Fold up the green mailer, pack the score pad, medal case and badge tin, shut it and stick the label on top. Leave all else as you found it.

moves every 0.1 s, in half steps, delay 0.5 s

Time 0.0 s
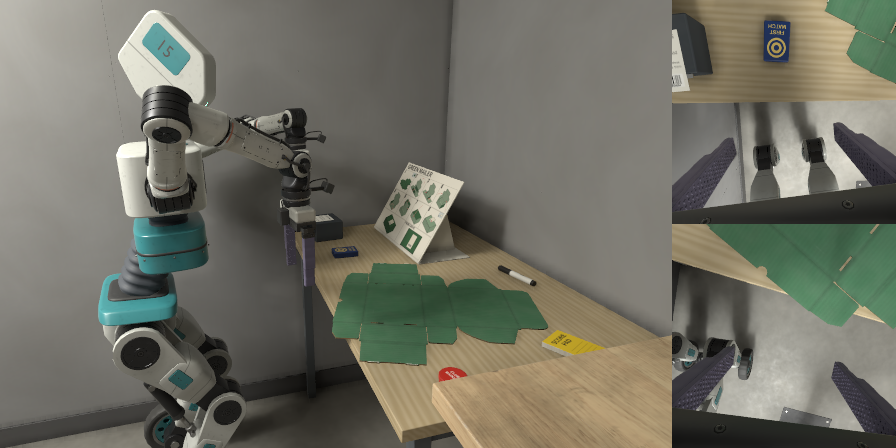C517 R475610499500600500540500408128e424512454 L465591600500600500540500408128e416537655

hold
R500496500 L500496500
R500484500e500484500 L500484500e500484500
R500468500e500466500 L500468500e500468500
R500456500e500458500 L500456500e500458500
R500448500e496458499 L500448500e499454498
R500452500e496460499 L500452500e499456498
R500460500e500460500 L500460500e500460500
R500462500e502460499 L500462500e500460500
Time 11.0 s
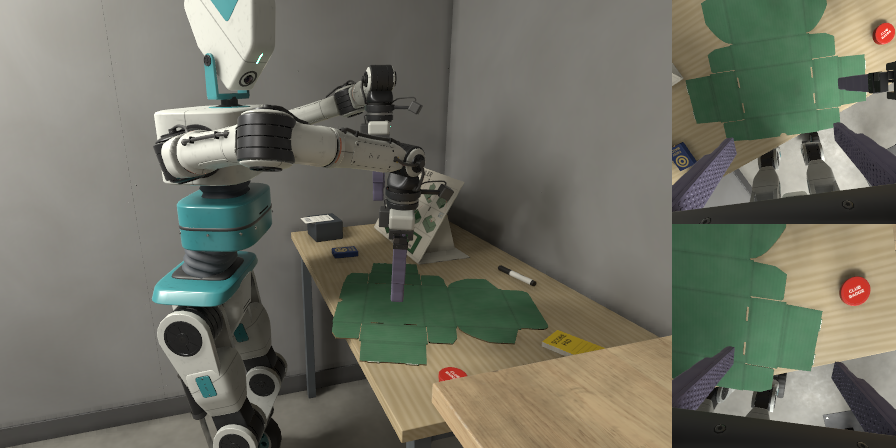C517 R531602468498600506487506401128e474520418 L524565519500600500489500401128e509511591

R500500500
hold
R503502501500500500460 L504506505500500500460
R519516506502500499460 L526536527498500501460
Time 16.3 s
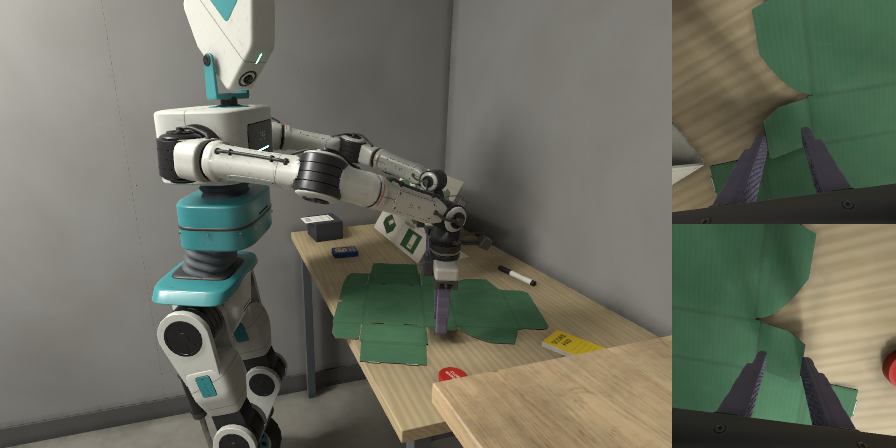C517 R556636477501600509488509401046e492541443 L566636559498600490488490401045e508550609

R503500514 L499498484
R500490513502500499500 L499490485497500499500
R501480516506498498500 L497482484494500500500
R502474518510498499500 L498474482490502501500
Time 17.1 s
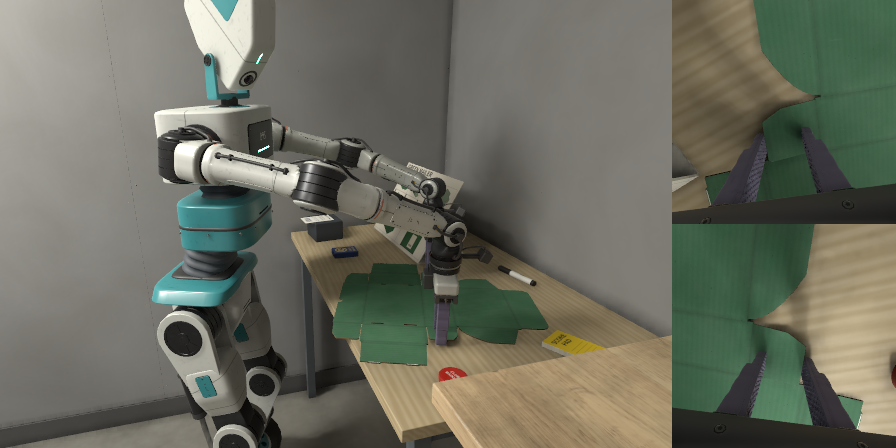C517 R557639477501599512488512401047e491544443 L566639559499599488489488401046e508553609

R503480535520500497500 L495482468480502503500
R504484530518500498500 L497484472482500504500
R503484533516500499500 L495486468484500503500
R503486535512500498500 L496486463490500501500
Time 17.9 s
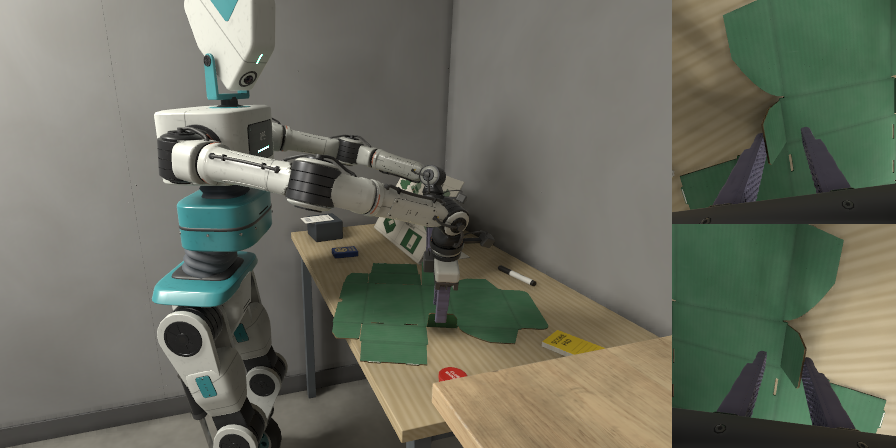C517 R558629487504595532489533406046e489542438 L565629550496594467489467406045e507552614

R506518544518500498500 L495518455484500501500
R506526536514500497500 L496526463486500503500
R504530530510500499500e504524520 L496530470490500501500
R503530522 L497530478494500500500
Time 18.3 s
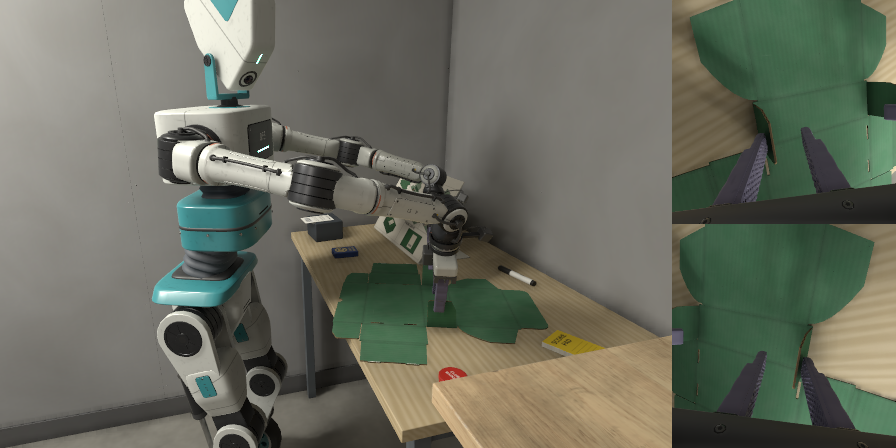C517 R559627496505592539489539409046e490543440 L564627540495592460489460409045e508552611

R502522512 L498522488
R499492496497500499500 L501492504502500499500
R498462482492500501500 L502462518508500499500
R497452465484500501500 L505452534518500498500
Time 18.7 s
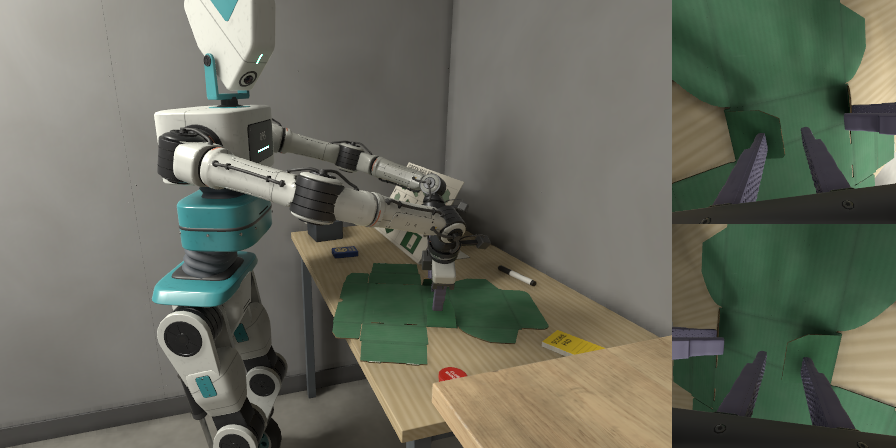C517 R560632505505587549490549413046e491550444 L563632532494587451490451413045e507557607

R494460456476500504500 L503458546525500498500
R484470446476500504500 L496470556525500498500
R468478448478500503500e493452473 L481480561523500499500
R437490464482500502500 L449490549518500498500
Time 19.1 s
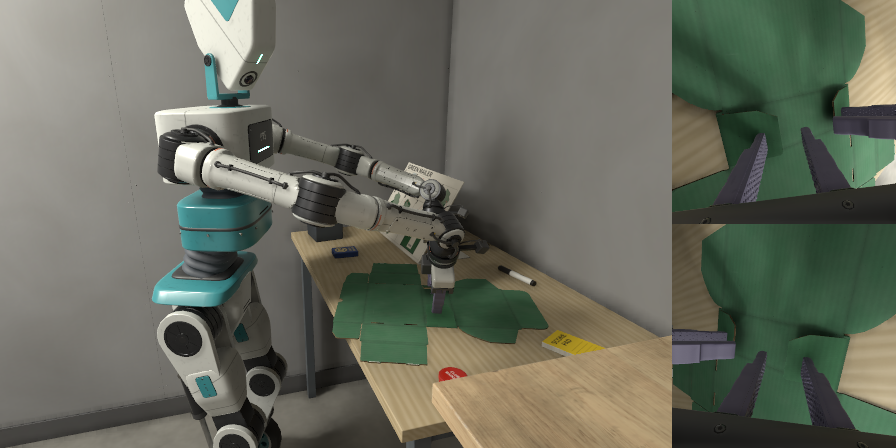C517 R560631504505588547489547412046e491548443 L563631532494588453489453413045e507556607

R410498484486500503500 L417498534514500497500
R398502486486500503500 L405502536513500500500
R398504479488500502500e468466454 L405506543513500500500
R399508475489498504500e467468458 L408508548513500500500
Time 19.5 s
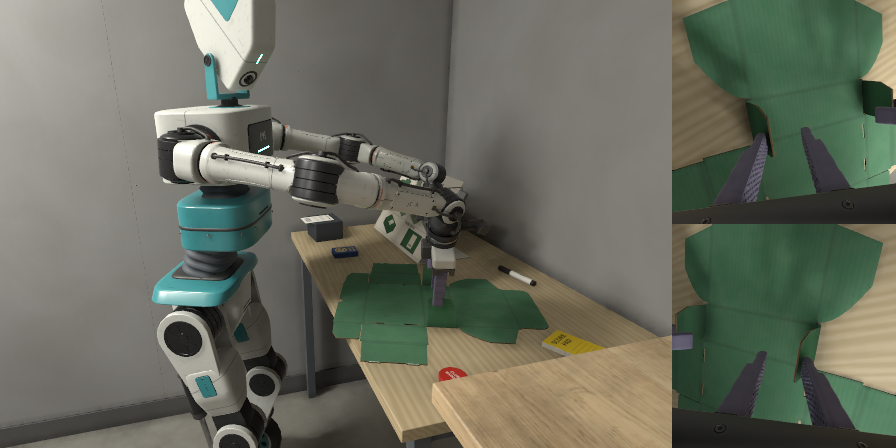C517 R556624494504595531489531406046e490538439 L562624543496595469489469406045e508548613

R401508474489498504500 L409508550511500501500
R400510472486500503500 L409510550511502501500
R402510472488500502500 L411510549513502500500
R418514477491500503500 L427514539511500501500
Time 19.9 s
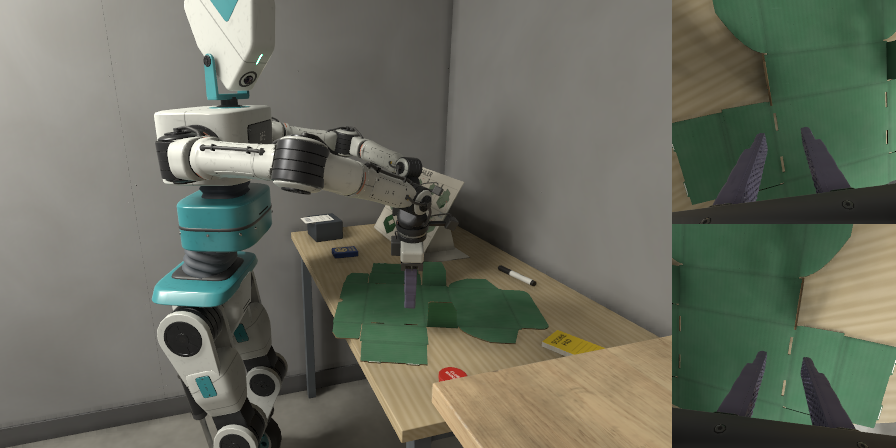C517 R535624489503598520488521403046e483529427 L542624552498598480489479403045e503545628

R440520484e488498489 L444522529507500502500
R459536491497500503500e496512495 L463536521
R473546494e495540491 L475546513
R484532497e496534493 L487532506
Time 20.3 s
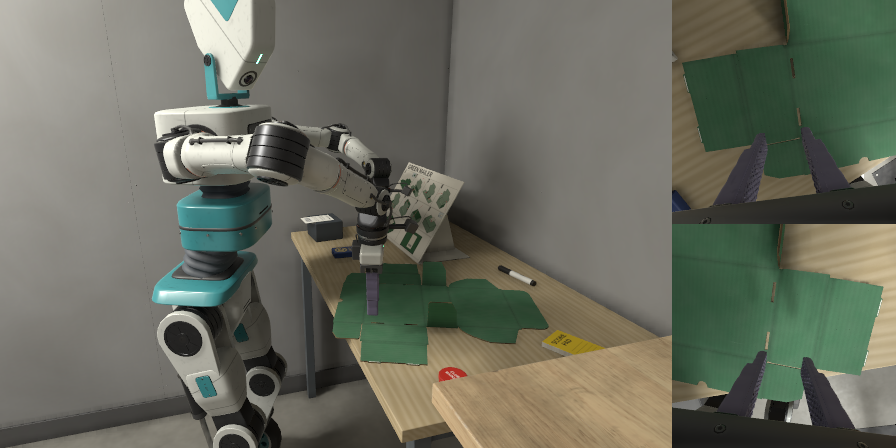C517 R516626484502599512488513401046e477526421 L525626562499599487488487402045e497544637

Re497514497
hold
L500500500
R501502502 L499502498
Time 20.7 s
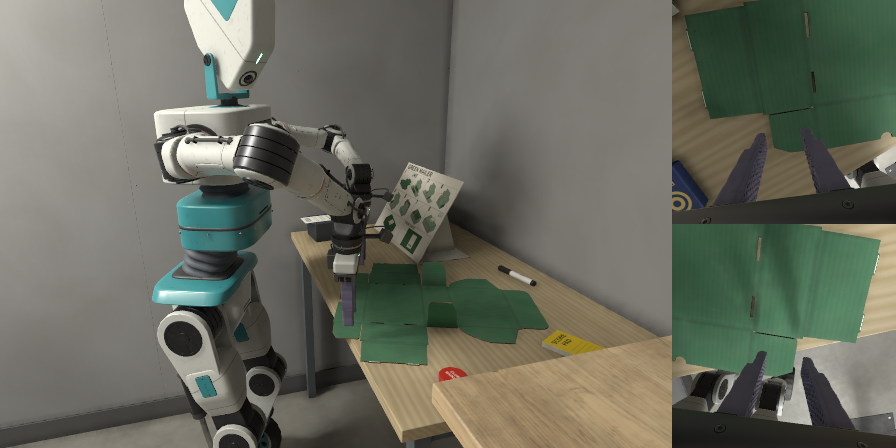C517 R504632481501600508488509401046e474526417 L514632568499600491488491401045e493545643

R503518501 L501518497e506502492
R503532503 L503532497
R503530503 L504530499
R501522502 L500520500
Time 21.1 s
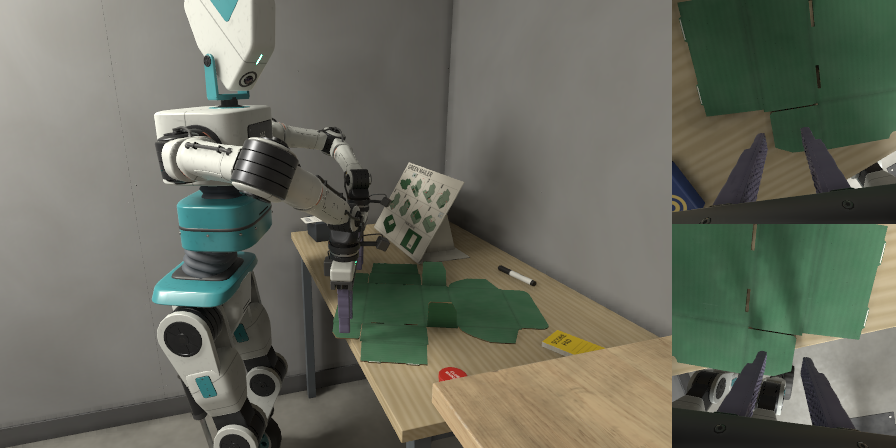C517 R502634481501600508488508401046e473531416 L513634568499600491488491401045e492547644

R500512500 L500512500
R500508500 L499506498
R502504506 L499504492
R502500512 L497502486
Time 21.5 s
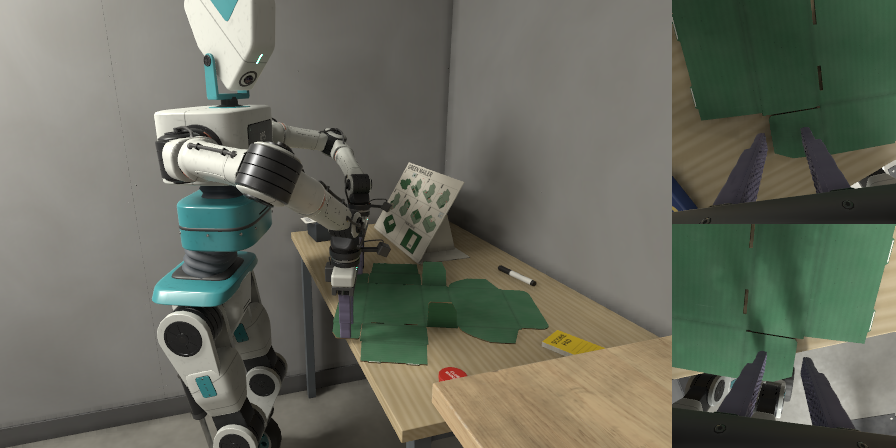C517 R503639481500600508488508401046e474533417 L513639568499600491488491401045e493548642

R503500514 L498500482
R503500514 L499500484
R501494510 L499496490
R501488510 L499490490
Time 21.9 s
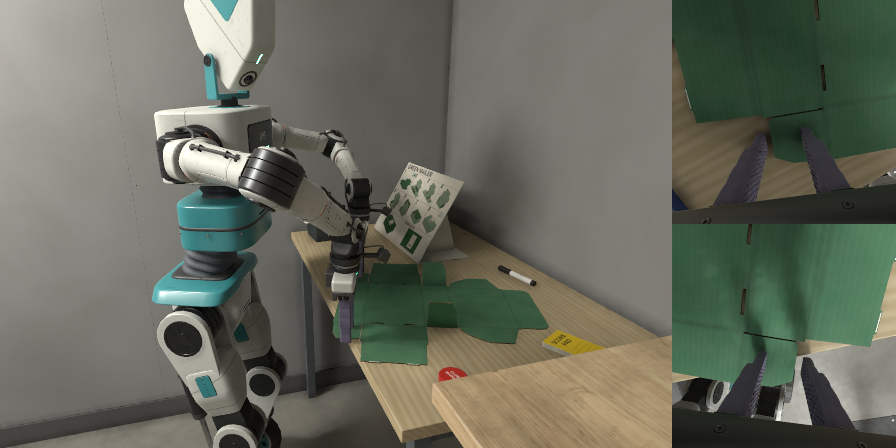C517 R503641481501600508488509401046e475535418 L513641568499600491488491401045e493549642

R502478512 L498478488
R501470515 L499470485
R502466518 L498466482
R502468518e501482502 L498468482
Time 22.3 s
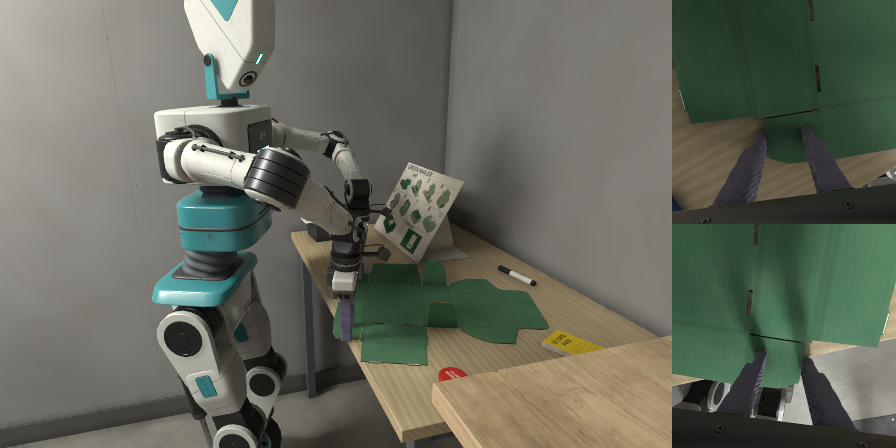C517 R503642483500600507488507401047e477535420 L513641566499600492488492401046e495550640

R501490504506498498500e494490494 L499490496
R499518485508498499500 L501518515492500501500
R497534478508500499500 L503534522492500501500
R496536482 L501534516
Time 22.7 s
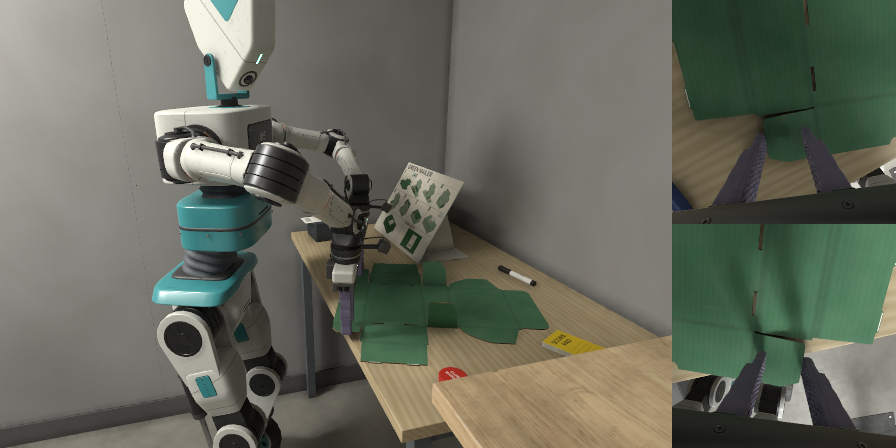C517 R503636484500600507488507401047e476533419 L513636565499600493488493401046e495548640

R500522500504500499500 L500522500498500501500
R502510512502500499500 L498510488498500501500
R503502516 L499502484
R501498516 L499498485
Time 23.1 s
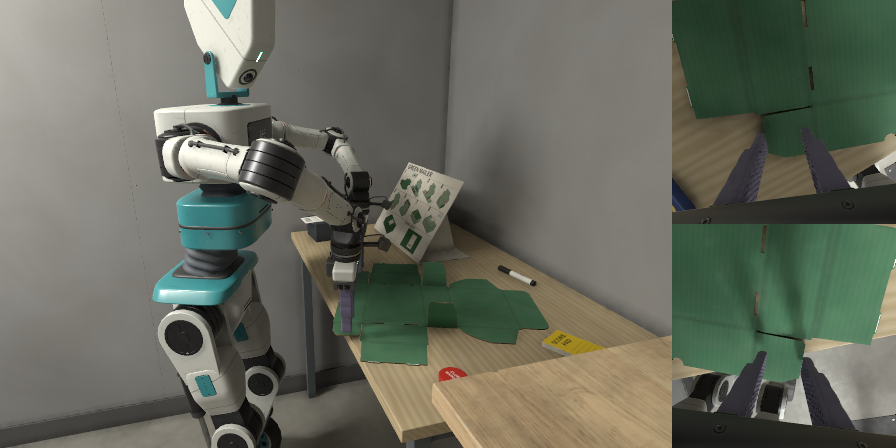C517 R503638482501599511488511401046e474533417 L513638567499599489488489401045e493548642

R501490515502500499500 L500490487498500501500
R501480515506500500500 L499482485494500500500
R502474518510500499500 L498474482489500499500
R503470520514498497500 L497468478487500500500
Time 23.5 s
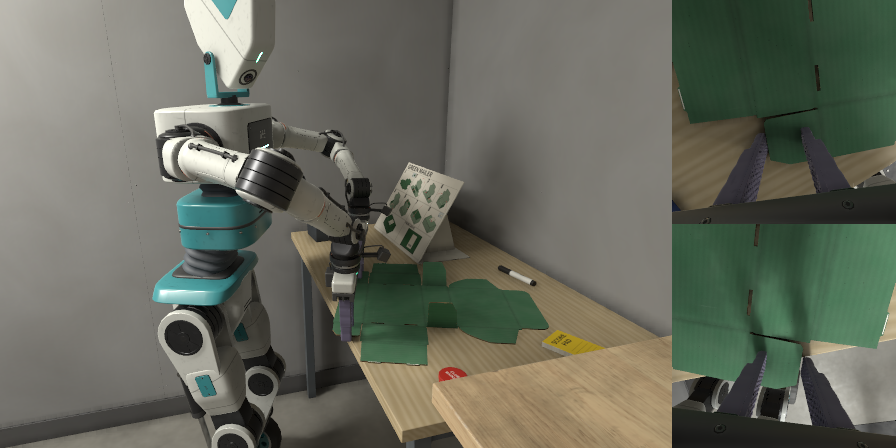C517 R503641483501599512488512401046e475535417 L513641566498599488488488401046e493549642

R504468524516498497500 L496468476485502501500
R503470527518500496500 L496470474482502502500
R504476530520500497500 L496476470480500503500
R503482528521500499500 L495482468480500503500
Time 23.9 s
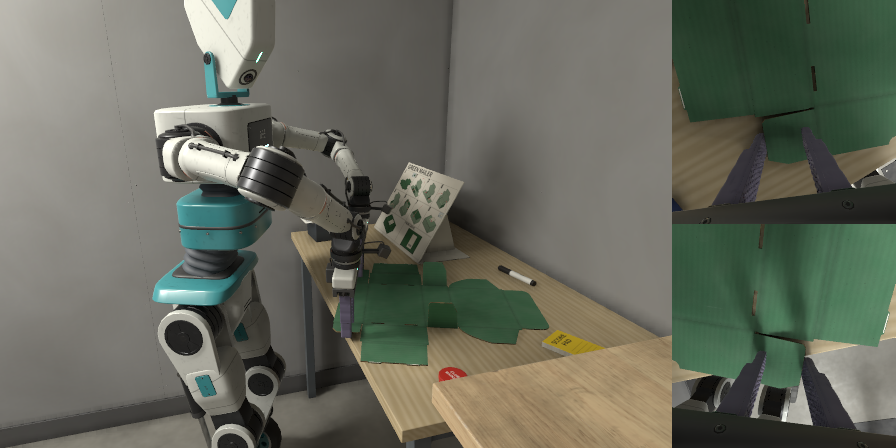C517 R503638484501599513488513402047e474534417 L513638565498599487489487402047e493548642

R503484528518500498500 L496484470480500503500
R503484533516500497500e497500497 L496484470484500501500
R504484537510500499500e508498504 L495486466490500501500
R505486539508500499500e514500510 L495486460492500503500
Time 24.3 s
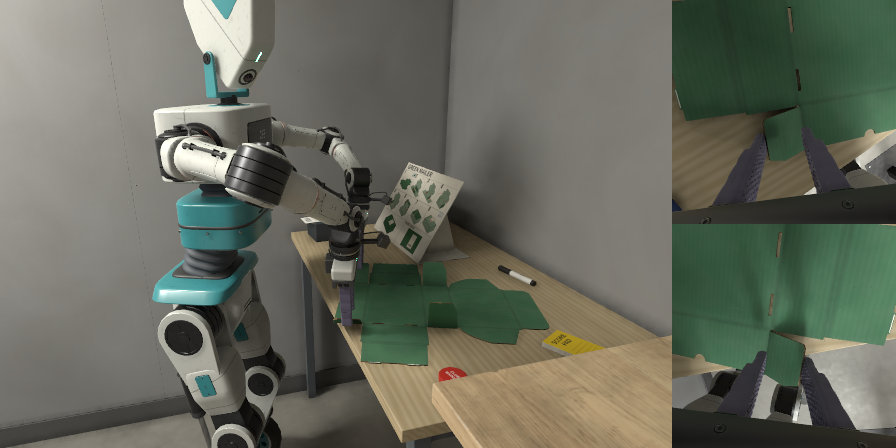C517 R504631488503597523489524403046e470533413 L512631561497597477489477403045e490547645

R506492544510500499500e520502516 L495490455490500501500
R506500549512500498500 L494498451487500500500
R505510547515500499500 L495510453484500501500
R504518543518500498500 L495518455484500503500e505516490
